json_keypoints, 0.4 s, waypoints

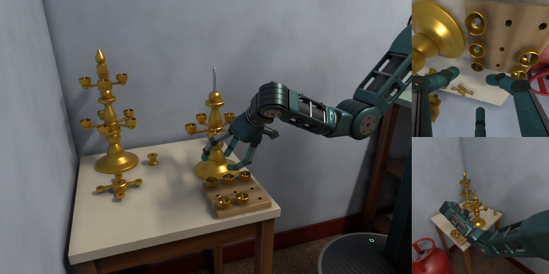R 628 -81 831, 45 -22 -87, 44 90 0, 72, tips 0 -49 152, 17 10 153, -56 33 153. Base. Camera 890 656 1252, -25 -88 -41, -96 28 -3
{"arm": {"points": [574.1, -53.9, 934.4, 607.5, -122.3, 830.8, 648.3, -39.4, 830.4], "thumb": [0.0, -48.6, 152.4], "index": [17.0, 9.8, 152.5], "middle": [-56.4, 32.6, 152.7]}, "base": [0.0, 0.0, 0.000]}

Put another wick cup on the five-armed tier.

{"arm": {"points": [611.8, -71.5, 895.3, 650.3, -132.1, 788.7, 696.5, -53.5, 800.4], "thumb": [0.0, -48.6, 152.3], "index": [17.3, 9.8, 153.3], "middle": [-56.6, 32.8, 152.6]}, "base": [0.2, 0.0, 0.000]}
